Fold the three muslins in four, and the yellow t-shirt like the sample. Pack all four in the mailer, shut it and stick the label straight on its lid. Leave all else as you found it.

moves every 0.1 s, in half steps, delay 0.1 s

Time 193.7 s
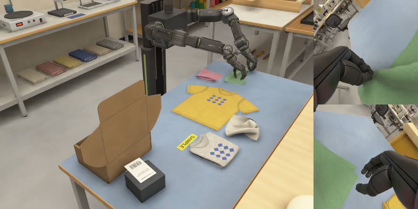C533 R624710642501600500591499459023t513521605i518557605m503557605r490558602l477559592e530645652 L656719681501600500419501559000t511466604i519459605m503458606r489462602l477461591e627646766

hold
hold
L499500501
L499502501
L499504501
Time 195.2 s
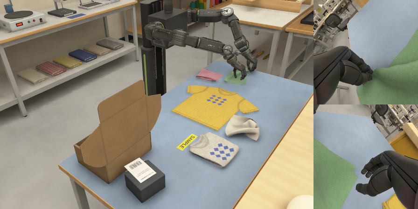C533 R624710642501600500591499459023t513521605i518557605m503557605r490558602l477559592e530645652 L656720681501600500419501559000t511465604i518458605m503456606r489459603l476457592e627647765

L503500497t501516501i499484500m501486500r501490499
L503500497t500511500i499488499m501489499r501493499l501494499
L503500497t500508500i499494500m500496500l501496499
L503500497i500499500
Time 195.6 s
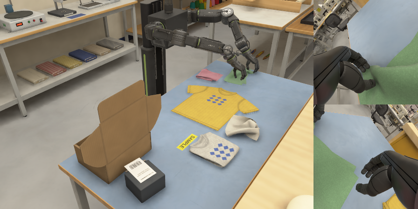C533 R624710641501600500591499459023t513521605i518557605m503557605r490558602l477559592e530645652 L657720681501600500419501559029t513481604i517439605m504439605r489442602l476440592e627648765

L503500497i501502500m500502500
L504502496i501503500
L506502497t501501500i500502500m500501500
L506502497t501499500
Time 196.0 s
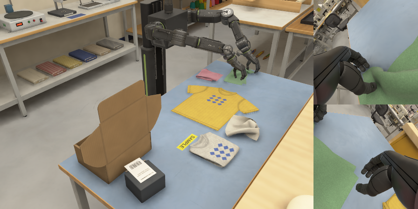C533 R624710642501600500591499459023t513521605i518557605m503557605r490558602l477559592e530645652 L658720680501600500419500559035t512486604i518439605m504439605r490439602l477437592e627649764

Lt501497500
Lt501496500
L500502500t501495501
Lt501494501
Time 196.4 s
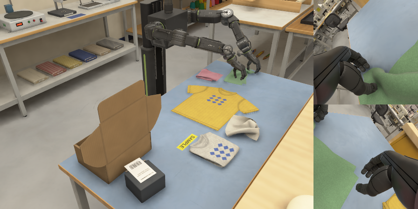C533 R624710642501600500591499459023t513521605i518557605m503557605r490558602l477559592e530645652 L659720679500600500419500559035t513487604i517440605m504439605r490439602l477437592e626649763

Lt501494500
Lt501494500
L499498501500500500500t501494499
L499492501500502500500
